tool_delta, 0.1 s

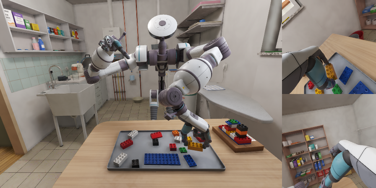R -118 -12 730, 51 54 -67, -55 -39 -74, 119, tips 21 -14 152, 30 130 154, 6 130 155. L 232 414 518, 5 100 8, -95 2 30, 37, tips 21 -17 153, 22 -94 154, 9 -55 80. Camera 482, -1 29 96, 100 5 0

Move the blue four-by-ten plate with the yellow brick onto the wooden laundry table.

R500500500 L507516495501501519485t503465493i504533492m500500500
